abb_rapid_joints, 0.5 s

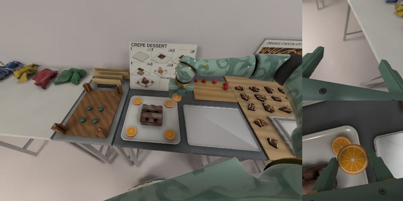R joints 91 52 -101 108 -134 90 53, 479 -262 106, 18 -6 -98, -34 -94 0, 56. L joints 118 129 -74 127 101 -101 -119, 240 641 372, 58 50 -65, 65 -76 -1, 102. Torso joints 377. Base. Head -15 50. Camera 127 -20 549, 62 -17 -77, -26 -97 0
T_ROB_R: MoveAbsJ [91.3,51.9,-101.0,108.3,-134.2,89.7,53.4], vmax, fine, tool0;
T_ROB_R: g_MoveTo 55.6;
T_ROB_L: MoveAbsJ [117.8,129.1,-74.1,126.5,101.1,-100.6,-118.6], vmax, fine, tool0;
T_ROB_L: g_MoveTo 102.3;
Set_torso [376.5];
Set_base [0.0,0.0,0.0];
Set_head [-15.0,50.0];

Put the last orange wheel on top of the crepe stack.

T_ROB_R: MoveAbsJ [90.9,33.3,-99.1,111.5,-138.5,99.0,70.1], vmax, fine, tool0;
T_ROB_R: g_MoveTo 54.5;
